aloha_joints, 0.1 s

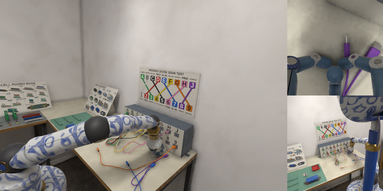R joints -129 -63 -120 69 -51 60 103, 664 -199 0, 26 6 -96, -12 -99 -10, 17, tips 0 -15 132, 11 7 131, 18 -10 95. Torso joints 426. Base. Camera 30 -677 561, 70 67 -24, 70 -71 6
[-2.252, -1.099, -2.094, 1.209, -0.883, 1.043, 1.796, 0.12, 0.000, -0.015, 0.132, 0.011, 0.007, 0.131, 0.018, -0.010, 0.095, 0.426, 0.000, 0.000, 0.000]

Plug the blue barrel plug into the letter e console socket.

[-2.254, -1.101, -2.092, 1.202, -0.879, 1.050, 1.792, 0.13, 0.000, -0.015, 0.132, 0.013, 0.007, 0.132, 0.018, -0.010, 0.095, 0.426, 0.000, 0.000, 0.000]
